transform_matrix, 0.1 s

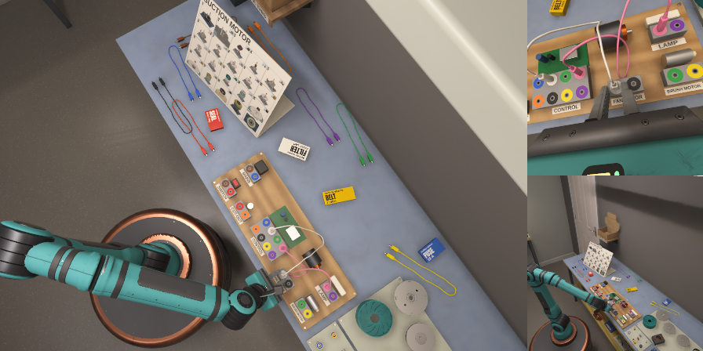R 309 -431 58, 59 -25 -77, -39 -92 0, 22. Base. Camera 328 -370 1268, 18 14 -97, 57 -82 -1
matrix: 0.708 -0.390 0.588 0.309 -0.301 -0.921 -0.248 -0.431 0.638 -0.002 -0.770 0.058; gripper: 0.022
base: 0.000 0.000 0.000

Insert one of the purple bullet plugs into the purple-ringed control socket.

matrix: 0.740 -0.349 0.575 0.300 -0.277 -0.937 -0.213 -0.419 0.613 -0.002 -0.790 0.098
